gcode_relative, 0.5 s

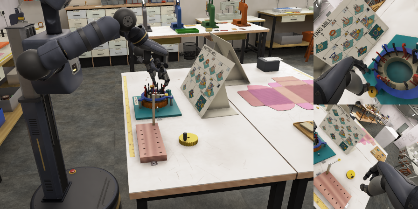R 546 -374 319, 0 0 -100, 91 42 0, 4, tips 15 33 125, 16 61 125, 6 43 74, -10 40 66, -21 39 59. L 536 143 78, 0 0 -100, -99 11 0, 31, tips 8 -25 123, 23 -72 125, 7 -71 125, -10 -41 66, -22 -39 60. Base. Camera 597 -1323 629, -5 91 -41, 100 4 -3

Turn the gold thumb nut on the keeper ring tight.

T1 G91 G1 X0.0 Y0.0 Z0.0 A0.0 B0.0 C0.0 S4.3
T2 G91 G1 X-24.3 Y-1.1 Z0.1 A0.0 B0.0 C0.0 S36.0
T2 M100 (thumb) 5.8 3.8 0.8
M100 (base) 0.3 0.0 -0.1
